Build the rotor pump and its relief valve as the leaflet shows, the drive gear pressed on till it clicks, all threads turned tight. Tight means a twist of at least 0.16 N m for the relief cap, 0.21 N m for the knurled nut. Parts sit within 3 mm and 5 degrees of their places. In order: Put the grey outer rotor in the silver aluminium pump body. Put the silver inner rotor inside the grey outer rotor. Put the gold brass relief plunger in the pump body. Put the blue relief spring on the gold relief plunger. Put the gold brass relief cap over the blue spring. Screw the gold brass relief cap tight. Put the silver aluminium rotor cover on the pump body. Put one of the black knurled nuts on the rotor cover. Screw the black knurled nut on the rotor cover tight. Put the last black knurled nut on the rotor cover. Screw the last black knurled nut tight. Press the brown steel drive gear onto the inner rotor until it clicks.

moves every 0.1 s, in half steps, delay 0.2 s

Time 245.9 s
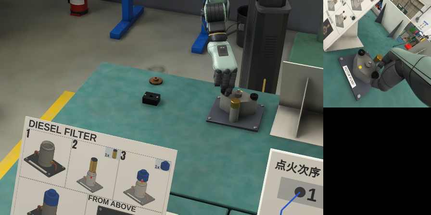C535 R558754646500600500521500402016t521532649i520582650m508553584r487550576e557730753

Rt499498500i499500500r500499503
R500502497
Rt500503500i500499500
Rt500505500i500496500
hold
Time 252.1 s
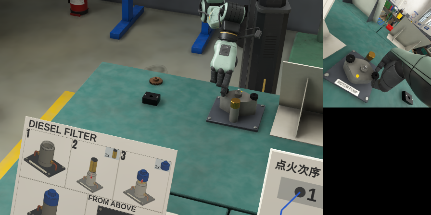C535 R558755645500600500471500404023t518527649i520585650m508553580r487550572e553730754

Ri500498500m499500506r500500505
R500496500t500501500m500499505
R500486500m500500502
R500478500m500500502
R500470500
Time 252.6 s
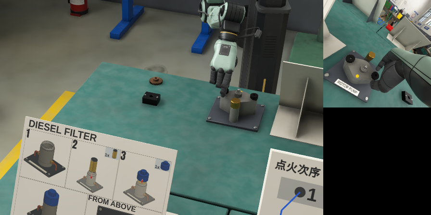C535 R558753645500600500471500404022t519527649i520585650m508553588r487549579e553730754

R500468500500500497500
R500472500m500500501
R500480500
hold
hold
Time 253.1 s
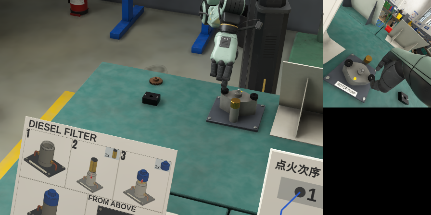C535 R558746645501600500471500404022t519527649i520585650m508552589r487549579e553731750

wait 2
Rt500498501i499504501
Rt500487502i499516502
Rt500473502i499529501
Rt501467499i501532498
Rt501472496i501524496
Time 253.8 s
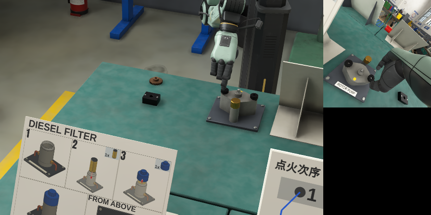C535 R558746645501600500471500404043t519514651i519601652m508552590r487549579e554731750

Ri501512497
Rt500493498
hold
hold
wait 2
R490498504t500507502i500493502
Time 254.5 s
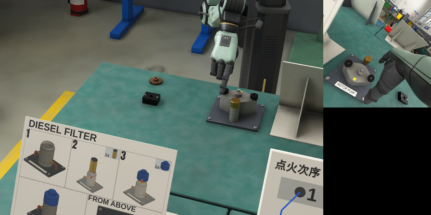C535 R558746645501600500471500404083t519487647i520625648m508553590r487549579e554731750

R480498508t500510502i500489502
R470498512t500513501i500487501
R461498517499498501500t500512500i500489500
R448498521499492501500t500509500i500490500
R440498527500488500500t500509500i500490498
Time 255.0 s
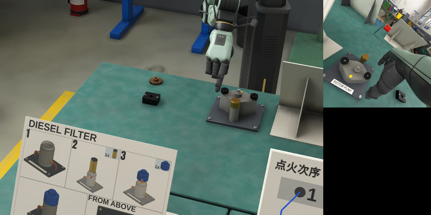C535 R551746648501600500472500404059t520502649i520609650m508553590r487549579e555730753

R438498528500488500500t500508498i500489492
R438498528501488501500t500510492i501490486
R440498529501486501500t501510487i502491484
R441498531500486503500t502510483i502491488
R442498532500486503500t502508487i502491494
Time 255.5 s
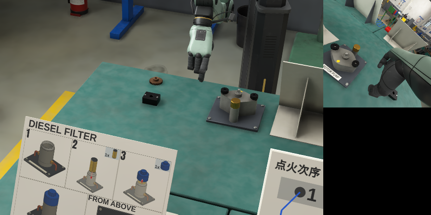C535 R534745656501600500485500401035t521518639i521591634m508553590r487549579e562730756

R442498535501486501500t501509492i501490498
R441498536501486501500t500510497i500495500
R445498538501486501500t500503501i500499500
R446498539503488500500t500502499i501495498m500500498r500500499
R452498540503488500500t500498500i500498500m499500500r500500501
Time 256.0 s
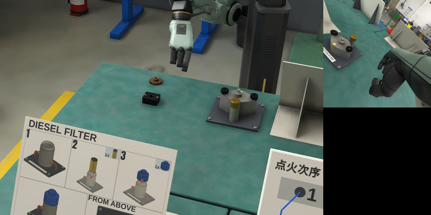C535 R518744666500600499499499400019t522529630i523582630m508553590r487549579e567730750

R462498536501490501500t500503499m500500501
R472498526501492501500t500504499i500497500m500500501r500499500
R482500519503494500500t501511497i502491497m501500497r500500496
R485500517503496500500t500501500i500501500m500501500r500500499
R485500517501496499500t500499501m500500501r500500501
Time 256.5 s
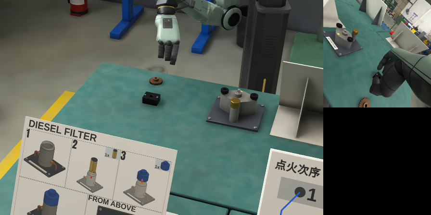C535 R510744674500600499507499400009t522535627i524574629m508552588r487548578e565731744

R481504523500494500500
R475508532501492501500
R469518537501488501500
R465532541501486499500
R468550539501484499500
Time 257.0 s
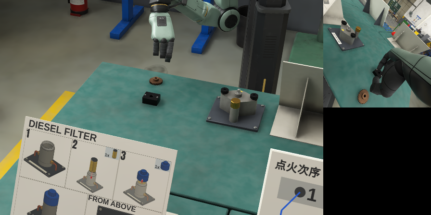C535 R503747682500600499515499401015t522532629i523580630m508552590r487548580e563731741

R472564532501484501500
R482570522501486501500
R488568514501488501500
R494558508501492501500
R498548504
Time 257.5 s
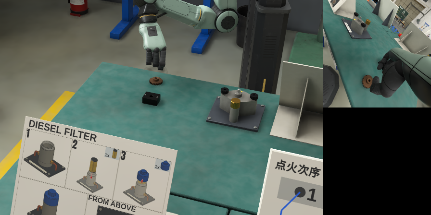C535 R497765689500600499528499404015t522532629i523580630m508552590r487548580e563731740

R500536500
R500526500
R500514500
R500504500
hold
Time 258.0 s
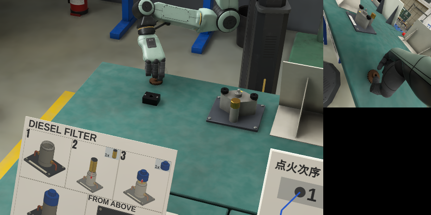C535 R497772689500600500529500404015t522532629i523580630m508552590r487548580e565731740

hold
R500512500
R497524500
R497520500501498499500
R499510499
R500504500500500500500
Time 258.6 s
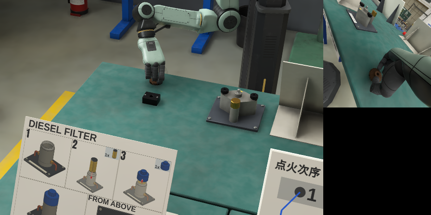C535 R497776689500600500529500404015t522532629i523580630m508552590r487548580e565731740

hold
hold
Rt500502500i500499501
Rt500505500i500496501
hold
Ri501495500
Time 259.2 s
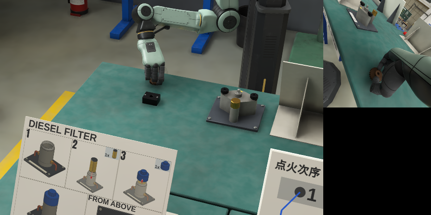C535 R497776689500600500529500404014t522533629i523580630m508552590r487548580e565731740

Rt500497500i501495500
Ri501495500
Ri500495500
Rt500502499i500499499m500500499
Rt501506498i501497498m500500497r500501497
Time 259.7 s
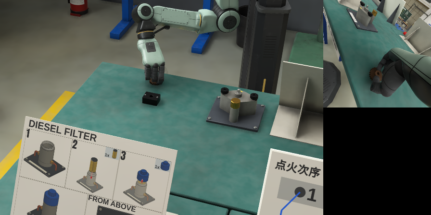C535 R497776689500600500529500404010t522534629i524573631m508552590r487548580e565731740

Rt501510496i501494496m500499496r500500496
Rm500500496
Rt500506499i500494498m500500496r500500497
Rt500504500i501495499m500500496r500500497
Rm500500496r500500497
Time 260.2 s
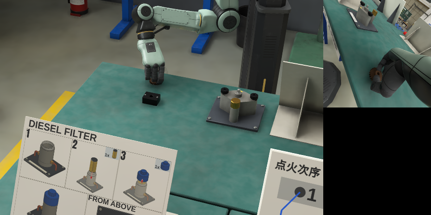C535 R497776689500600500529500404006t523537628i524572630m508552585r487548576e565731740

Rt500504498i501495498m500500496r500501497
Rt500503498i501496498m500500496r500501497
Rm500500496r500501497
Rt500503499m500501497r500501497
hold
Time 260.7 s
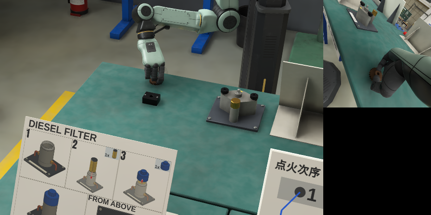C535 R497776689500600500529500404006t523537628i524572630m508552578r487550571e565731740

hold
Rm500501499r500501499
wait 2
R501498499
R501488499
R501474499
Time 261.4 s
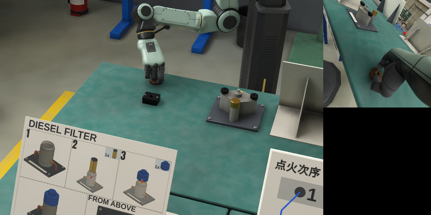C535 R497776689500600500529500404008t522536629i524572630m508554576r487551568e565731740

R506456492
R518444481
R534442466500498500500t500504498i500495498
R548448452t500505497i500494497
R550462448500498500500t500506497i501493497
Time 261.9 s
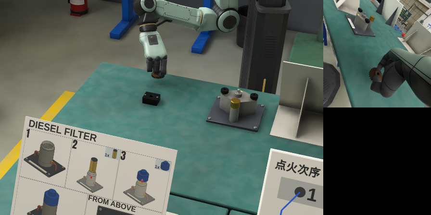C535 R502763684500600500530501405008t522536629i524572630m508554576r487551568e564731741

R545474452499496499500t500507497i501492496
R534484463t501507497i502491496
R525492474t501508497
R520494478t501509497i502490496
R522494477
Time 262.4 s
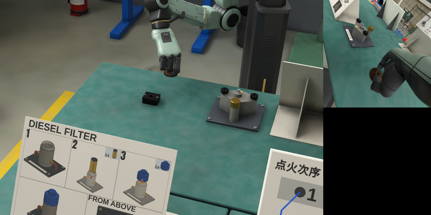C535 R512757674500600501532501405007t523537628i524572631m508554576r487551568e565731744

R532492470
R545490460500498500500
R559486452500496500500
R571484444497496500500
R578482446
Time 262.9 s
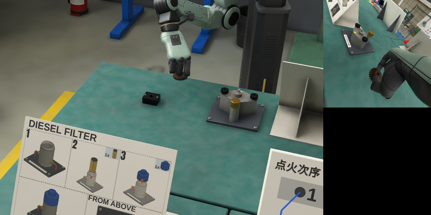C535 R523755664500600501533501406007t523537629i524572631m508554576r487551568e564731746

R579484450499496499500
R576484458
R567486467
R553488475496498498500
R539492483
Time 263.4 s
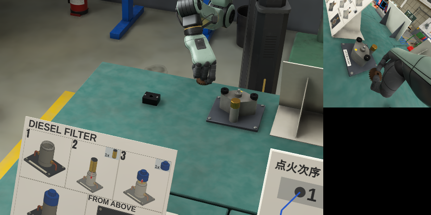C535 R543751651499600501535501406007t523537629i524572631m508554576r487551568e560731748

R530494488
R527494491
R536492485500498500500
R550490480
R561492478
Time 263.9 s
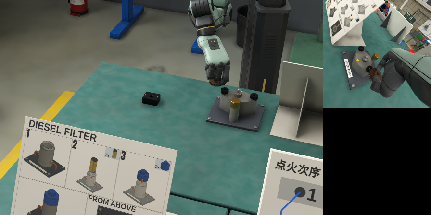C535 R553749647499600500536500407007t523537629i524572631m508554576r487551568e558731747

R566492476499498499500
R559496478
R544500483
R524508491
R509514497
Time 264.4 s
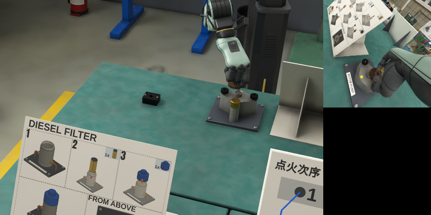C535 R569748641499600500537500407007t523537629i524572631m508554576r487551568e555731743

R503510500i501490494
hold
R500500500
hold
hold
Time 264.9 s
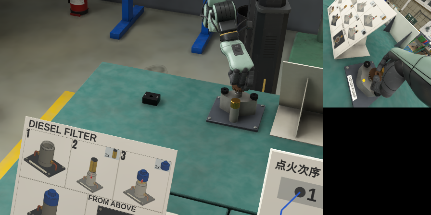C535 R570750641500600500537500407007t523537629i524572631m508554576r487551568e555731744

R499500501
R499502501
R499506501
R499508501
R500510500
R500510500
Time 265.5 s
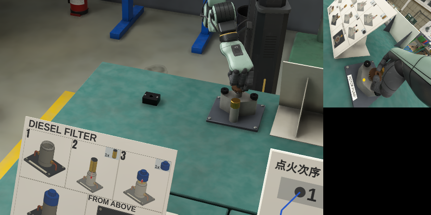C535 R569751641500600500537500407007t523537629i524572631m508554576r487551568e555731745

R500510500
R500510500
R500508500
hold
R500502500501500501500
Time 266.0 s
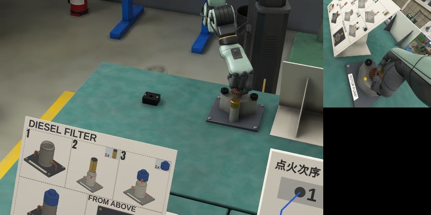C535 R570754641500600500538500407007t523537629i524572631m508554576r487551568e555731746

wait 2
R500504500
R500506500
R500508500
R500510500
R500512500
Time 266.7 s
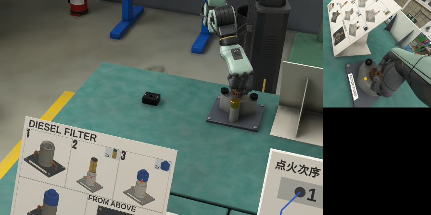C535 R570754641499600500538500407007t523536629i524572630m508554576r487551568e555731746

R500516500
R500518500
R500520500
R500522500t501510497i502491497
R500522500
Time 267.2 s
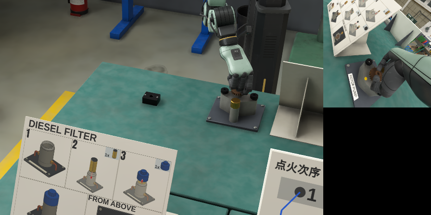C535 R570755641499600499538500407007t523536628i524572629m508554576r487551568e555731746

R500524500
R500524500
R500520500
R500514500
R500508500
R500504500
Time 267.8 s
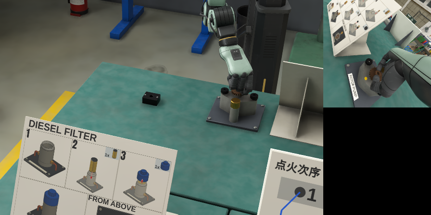C535 R569755641499600499537500407007t523536628i525572629m508554576r487551568e555731746

R500498500
R500494500
R500492500
hold
hold
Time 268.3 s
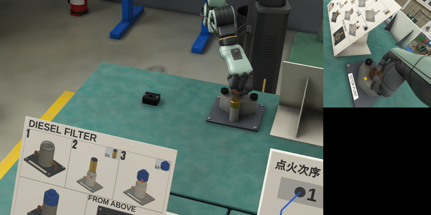C535 R569754641499600500537501407007t523537629i525572631m508554576r487551568e555731746

Rt500509496
Rt500504498i500495498
Rt500499500i500500499
R500498500i500501500
Rt500499500
Rt500499500i500502500
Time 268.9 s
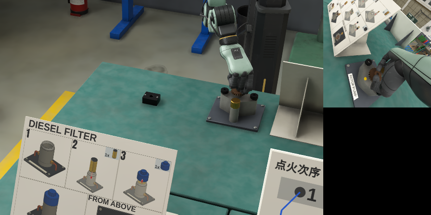C535 R569754641499600500538500407007t523536629i524572631m508554576r487551568e555731746

Rt500498500i500502500
Rt500495500i500505500
Rt500496500m500500501r500500501
Rt500499500i499504500m500499506r500498505
Rt499502500m500498509r500497508
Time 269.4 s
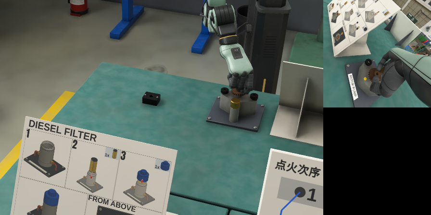C535 R569754641499600500538501407015t523532629i525577631m508554576r487551568e555731746

R500494500m500498509r500497508
R500484500m500500507r500499506
R500472500m500500505r500500504
R500462500
R500452500
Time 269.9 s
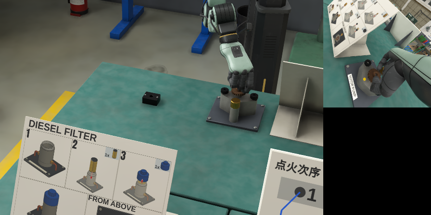C535 R569750641499600500537500407013t522534629i524579631m508552588r487548578e555731744

R500440500499500499500
R500438500
R500446500
R500460500
R500470500
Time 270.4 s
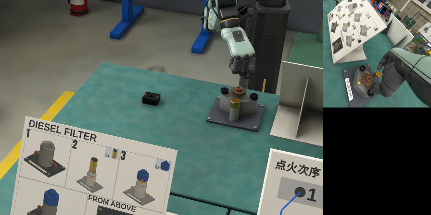C535 R569735641500600499537499407013t522534629i524579631m508552589r487548579e555732735

R500484500
hold
hold
R500500500
hold
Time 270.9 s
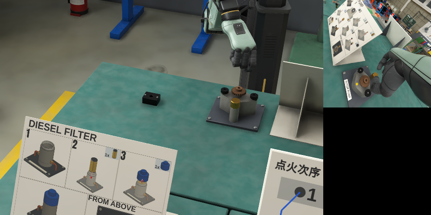C535 R569731641500600499537499407013t522534629i524579631m508552589r487548579e555731732

hold
hold
hold
hold
hold
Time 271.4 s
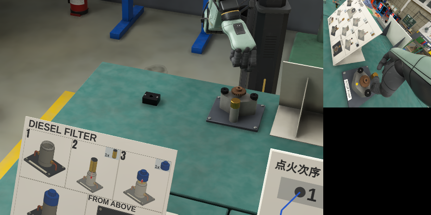C535 R569731641500600499538500407013t522534629i524579631m508552589r487548579e555731732

hold
hold
hold
hold
hold
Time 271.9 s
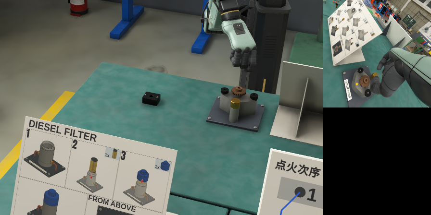C535 R569731641500600499538500407013t522534629i524579631m508552589r487548579e555731732

done
